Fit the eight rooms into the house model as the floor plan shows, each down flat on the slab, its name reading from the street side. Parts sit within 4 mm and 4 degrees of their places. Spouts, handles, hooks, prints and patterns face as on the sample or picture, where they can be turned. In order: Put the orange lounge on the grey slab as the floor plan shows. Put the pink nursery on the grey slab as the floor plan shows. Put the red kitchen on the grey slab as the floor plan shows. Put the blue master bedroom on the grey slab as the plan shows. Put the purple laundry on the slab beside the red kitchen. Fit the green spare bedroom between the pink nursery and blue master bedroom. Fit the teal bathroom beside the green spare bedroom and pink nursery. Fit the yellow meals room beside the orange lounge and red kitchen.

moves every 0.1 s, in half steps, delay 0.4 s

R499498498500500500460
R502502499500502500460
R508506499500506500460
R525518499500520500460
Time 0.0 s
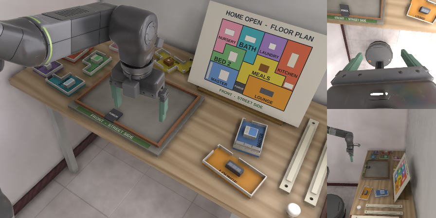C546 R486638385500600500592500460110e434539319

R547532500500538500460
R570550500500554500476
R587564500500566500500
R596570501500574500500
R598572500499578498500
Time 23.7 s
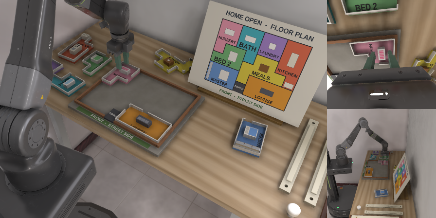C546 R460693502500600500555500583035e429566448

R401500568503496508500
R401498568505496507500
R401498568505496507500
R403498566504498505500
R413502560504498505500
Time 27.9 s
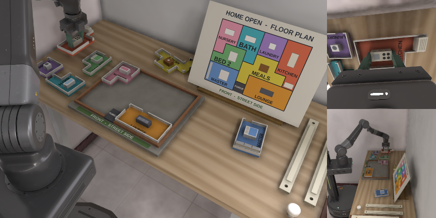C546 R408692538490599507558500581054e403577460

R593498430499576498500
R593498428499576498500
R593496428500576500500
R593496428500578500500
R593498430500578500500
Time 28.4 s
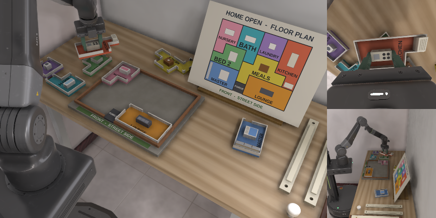C546 R431688522496599512595500530054e414566450

R593498430499576498500
R593496428499576498500
R593498428500578500500
R593498428500578500500
R593496428499576498500
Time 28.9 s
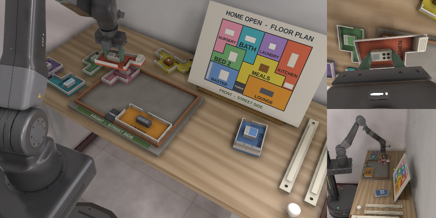C546 R458688502505599511589501453054e427560441

R590496426499576498500
R590498426500578500500
R591498428500578500500
R591496428497576499500
R587496430497574499500
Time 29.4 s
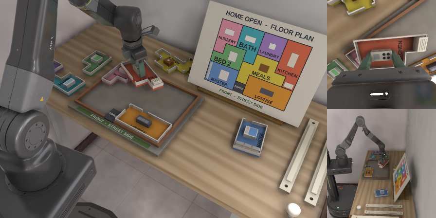C546 R480688485510599506543501410054e437559436

R579500437499568498500
R565504446499558498500
R544512463500538500500
R522520479500522500500
R507520491
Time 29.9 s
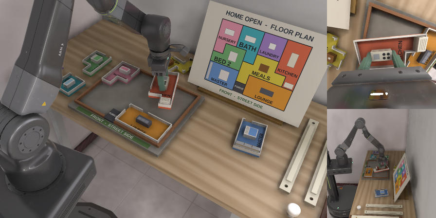C546 R505688466511599497474500403054e451560430

R501512497
hold
hold
hold
hold
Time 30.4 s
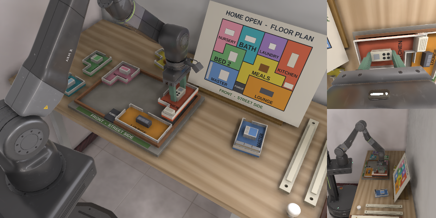C546 R516693457510599494445500417054e459564429

hold
R496498501
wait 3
R498498501499500498500
R499500503
R499506503
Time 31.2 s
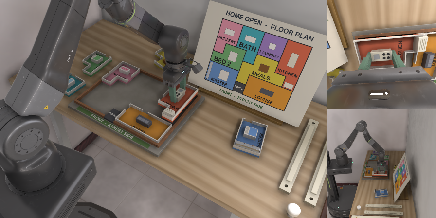C546 R515693457510599494445500417054e459564429

R498512501
R497512499
R497510497
R497506497
R497506497
R499510498
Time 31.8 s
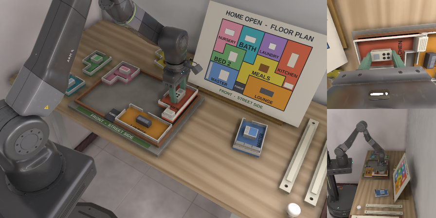C546 R515695458510599493445500417054e460565431

R502516499
R503514501
R502506499
R499500498
hold
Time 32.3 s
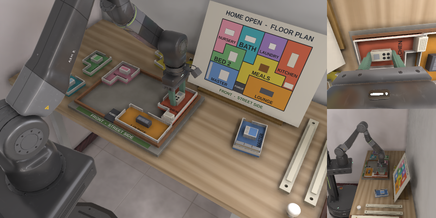C546 R515699458510599494445500417054e461567432

hold
R497502499500500500513
hold
hold
hold
hold
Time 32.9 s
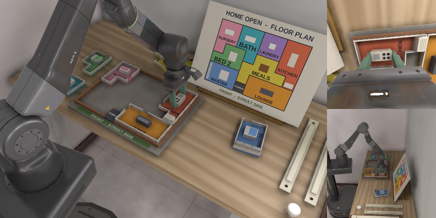C546 R516701458510599494445501417054e462569433

hold
R499492498
R499484498
R503468497500498500500
R508454493500492500483
R530454483501476502500
R550466469501458502500
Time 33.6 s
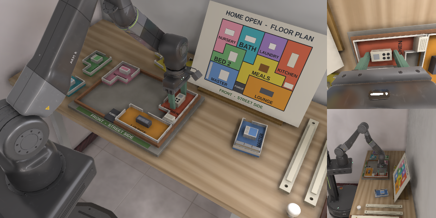C546 R516700458510599494445500417067e462568432

R575482455501438504500
R591492447502424506500
R599498440500416506500
R601498439500414506500
R599498438499414504500
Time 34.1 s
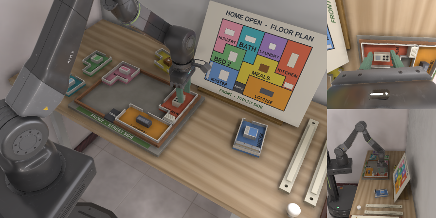C546 R524691453510599496465500406050e465565424

R599498438498414505500
R599498438497412503500
R599500438497414503500
R588502444496424501500
R575508453496436501500
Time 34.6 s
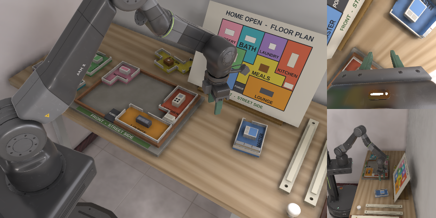C546 R548691439505600502532501405050e479571416

R548518469496456501500
R525528482497476499500
R508526493499490498500
R501516497
hold
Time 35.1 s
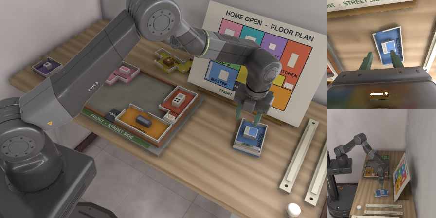C546 R573692425500600501586501450050e494585409

R497500499
hold
hold
R499506503
R498516505500498500500
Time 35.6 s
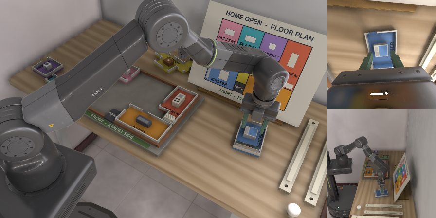C546 R577697422500600500592500460050e498591409

R497524503
R498526501
R500522500
R498516501499500498489
R497508499
R497502499500500500500
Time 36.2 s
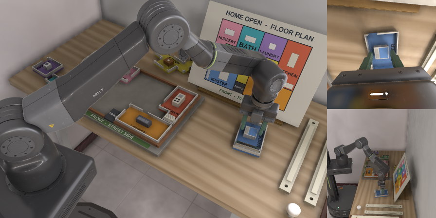C546 R577701423500600500592500460050e499593410

hold
hold
hold
R497498499500500500495
hold
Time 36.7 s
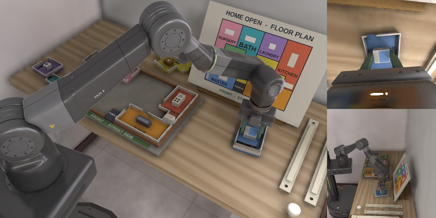C546 R577705423500600500592500460042e500595410

hold
R497494499500500500504
R497484499
R496464499
R492446501500502500500
R477436506500508500500
R457438511500516500500
R430454517500526500500
R408472523500534500500
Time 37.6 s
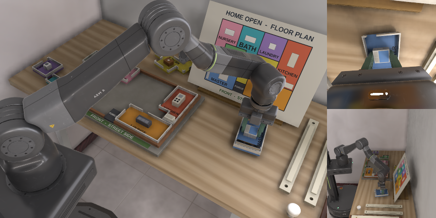C546 R577700423500600500592500460042e498591410

R393486528500540500500
R389492528500542500500
R389496528501542502500
R390498530501542502500
R388498531498542501500
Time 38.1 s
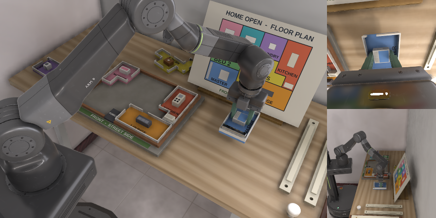C546 R563689427501600500583499444042e488578411

R387498529498542501500
R387498529500542500500
R387498529501542502500
R388496531501542502500
R390496530500542500500
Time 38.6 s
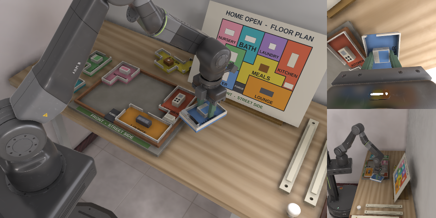C546 R534689435500600499556499417042e472564414

R389498528500542500500
R387498529500542500500
R388498531501542502500
R388498531501542502500
R389498528500542500500
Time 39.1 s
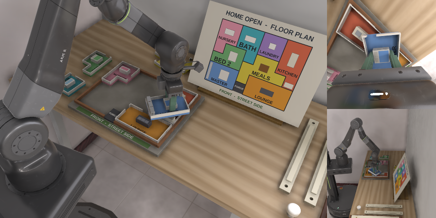C546 R505689443500600499520499402042e455555418

R389498528502542499500
R390498530503542501500
R393498528501542502500
R405502526501538502500
R420510521501530502500
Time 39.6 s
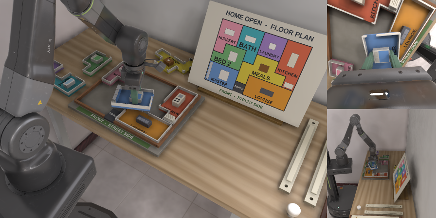C546 R475689450500600499482499402042e438550421

R448524515501520502500
R473532508500510500500
R491528503500504500500
R496516501
R499506498
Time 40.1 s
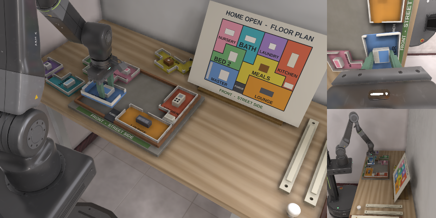C546 R449690457500600500449500414042e423548424

hold
hold
hold
hold
hold
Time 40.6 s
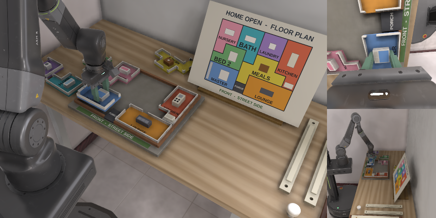C546 R445696459500600500445500416042e422552430

R502500499
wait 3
R499500496
R498504494
R499508496
R499508498
R497508499
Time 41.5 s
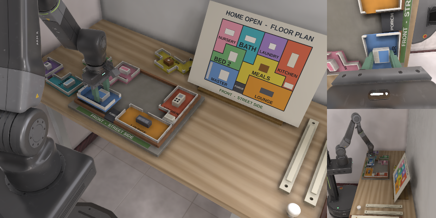C546 R446696459500600500445500416042e423552431

R495508498
R494510496
R497512497
R499510498
R499508498
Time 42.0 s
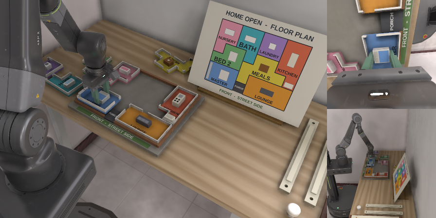C546 R445698458500600500445500416042e423553433

hold
hold
hold
R499502498500500500510
R499500498500500500508
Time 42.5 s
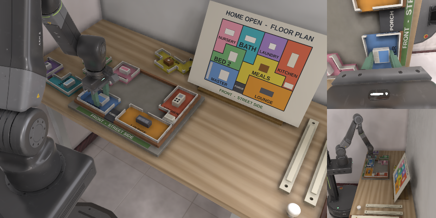C546 R445701458500600500445500416042e423555435

hold
hold
R499500498
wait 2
R499494498
R499486498
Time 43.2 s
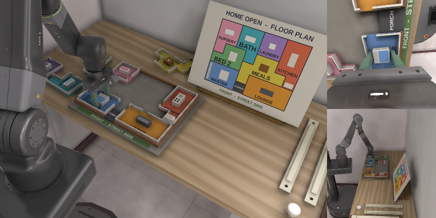C546 R445701458500600500445500416050e423555435

R498468501
R491456505501500502488
R475456518501502502500
R455464535503502503500
R435478554504502505500
R420492566505502507500
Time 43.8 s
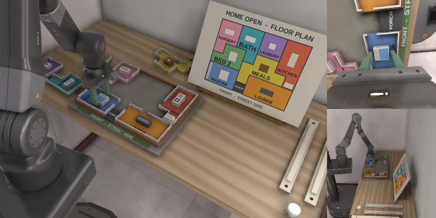C546 R444697458500600500445500416050e423553432

R410498574505502509500
R407500577505502509500
R407500577505502509500
R407498577507502508500
R408498574508502510500
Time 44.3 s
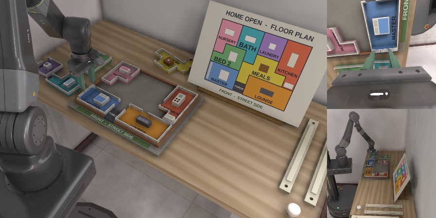C546 R429691471496600503443500418038e414550428

R408498574508502510500
R409500576505502509500
R410500575505502509500
R420502566505502509500
R435504554507502506500
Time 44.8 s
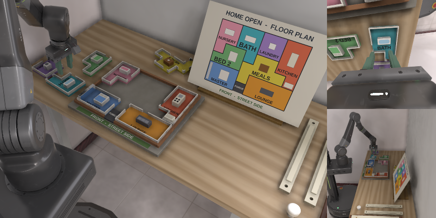C546 R401690493488599509442500419038e401555436

R457516535
R476526517503500503500
R491524505
R498512501
R501504497
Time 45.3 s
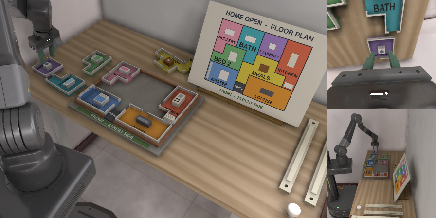C546 R383692509483598513441500420038e393561442

hold
hold
hold
hold
R501508497
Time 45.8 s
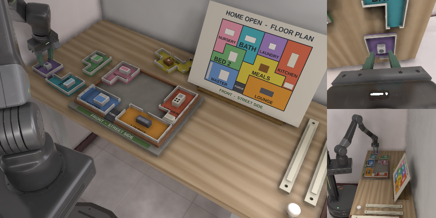C546 R381696510482597513441500420038e391565446

R501518497
R501526497
R501526497500502500500
R501524497
R501516497500500500483
R501508497
R501504497
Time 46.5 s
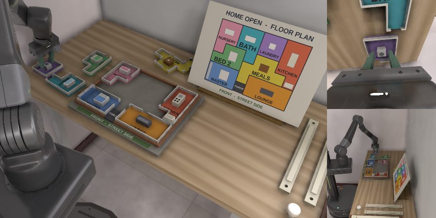C546 R381701510482597513441500420038e390567448

hold
hold
hold
hold
R499498498500500500495
